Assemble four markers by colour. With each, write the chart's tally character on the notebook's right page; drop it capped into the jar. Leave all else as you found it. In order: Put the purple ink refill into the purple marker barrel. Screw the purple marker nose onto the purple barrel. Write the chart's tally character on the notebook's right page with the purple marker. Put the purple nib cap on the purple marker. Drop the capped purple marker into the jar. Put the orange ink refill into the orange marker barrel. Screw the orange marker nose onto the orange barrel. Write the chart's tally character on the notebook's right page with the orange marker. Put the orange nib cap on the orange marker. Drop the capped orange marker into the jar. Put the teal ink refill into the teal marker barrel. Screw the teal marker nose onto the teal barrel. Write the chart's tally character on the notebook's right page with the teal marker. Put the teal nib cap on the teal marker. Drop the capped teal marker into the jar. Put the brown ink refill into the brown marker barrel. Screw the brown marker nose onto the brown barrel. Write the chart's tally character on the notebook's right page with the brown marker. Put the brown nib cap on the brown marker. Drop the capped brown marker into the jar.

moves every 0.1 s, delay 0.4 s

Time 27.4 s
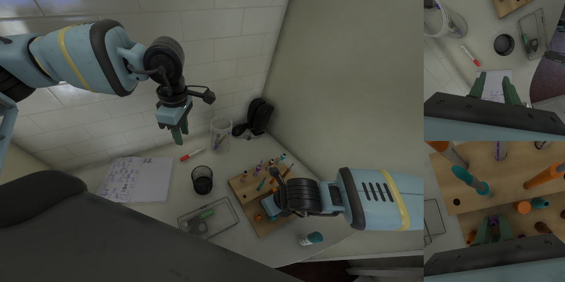C548 R549639297489597523591500542019e614545257 L476579326500600500476500403036e400524314 E519548

R500463500e504472495
R500454501e502466494
R499452508
R498454517
R497459526
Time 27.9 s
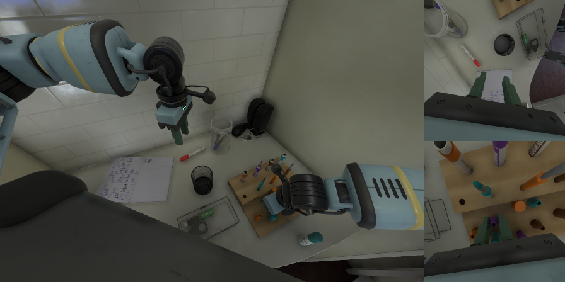C548 R549629297489597524591500542019e615538256 L476579326500600500475500403036e400524314 E519548

R496464533
R494474538
R494484541e482495516
R495498539e481502518
R496507535
